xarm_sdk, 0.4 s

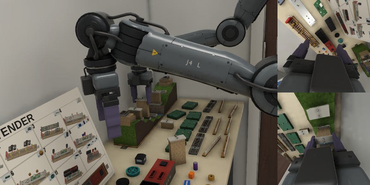R 576 -271 123, 0 0 -100, 99 -13 0, 55. L 489 262 265, 0 0 -100, 57 -82 0, 94. Base. Camera 237 781 516, 30 -90 -31, -95 -29 -9
right.set_servo_cartesian([576.4, -270.5, 122.5, -180.0, -0.1, 82.6])
right.set_gripper_position(497)
left.set_servo_cartesian([489.0, 261.8, 264.7, -179.9, -0.2, 34.9])
left.set_gripper_position(850)
base.move(0.0, 0.0, 0.0)

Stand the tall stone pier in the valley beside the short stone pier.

right.set_servo_cartesian([577.3, -270.4, 118.6, -179.9, -0.2, 82.6])
right.set_gripper_position(396)
left.set_servo_cartesian([488.8, 261.4, 264.6, -179.9, -0.2, 34.9])
